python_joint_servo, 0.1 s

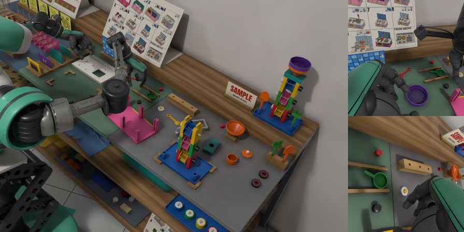R joints 99 21 -82 72 52 -107 78, 629 -157 112, -26 -14 -96, 76 -64 -11, 19, tips 15 23 124, 15 71 125, 6 43 75, -10 40 66, -21 39 59. L joints 67 53 -43 122 66 -63 71, 534 57 207, 0 -65 -76, -100 1 -1, 20, tips 15 -22 124, 16 -72 126, 6 -43 74, -10 -40 66, -21 -39 59. Torso joints 174. Base. Camera -292 -997 1079, 61 41 -67, 63 -77 10
right.servo_j([1.724, 0.363, -1.439, 1.250, 0.904, -1.873, 1.362])
right.gripper.move(0.019)
right.move_thumb(0.015, 0.023, 0.124)
right.move_index(0.015, 0.071, 0.125)
right.move_middle(0.006, 0.043, 0.075)
right.move_ring(-0.010, 0.040, 0.066)
right.move_little(-0.021, 0.039, 0.059)
left.servo_j([1.166, 0.927, -0.750, 2.122, 1.144, -1.107, 1.241])
left.gripper.move(0.020)
left.move_thumb(0.015, -0.022, 0.124)
left.move_index(0.016, -0.072, 0.126)
left.move_middle(0.006, -0.043, 0.074)
left.move_ring(-0.010, -0.040, 0.066)
left.move_little(-0.021, -0.039, 0.059)
torso.move(0.174)
base.move(0.000, 0.000, 0.000)

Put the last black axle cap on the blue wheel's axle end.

right.servo_j([1.696, 0.174, -1.557, 0.952, 0.820, -1.902, 1.290])
right.move_ring(-0.010, 0.041, 0.066)
left.servo_j([1.166, 0.928, -0.750, 2.123, 1.144, -1.106, 1.241])
left.move_index(0.015, -0.071, 0.126)
left.move_middle(0.006, -0.044, 0.073)
